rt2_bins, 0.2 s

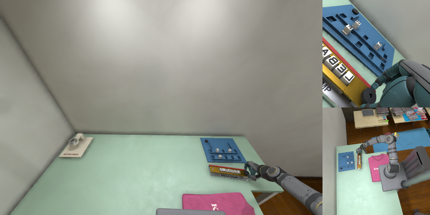R 385 -353 846, 0 0 -100, 99 -12 0, 19, tips 12 16 105, 14 57 105, 6 38 58. Base. Camera 27 161 1576, 81 3 -58, 3 -100 0

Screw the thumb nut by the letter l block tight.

0 128 128 128 128 128 128 212 120 132 128 136 124 128 128 128 128 128 128 128
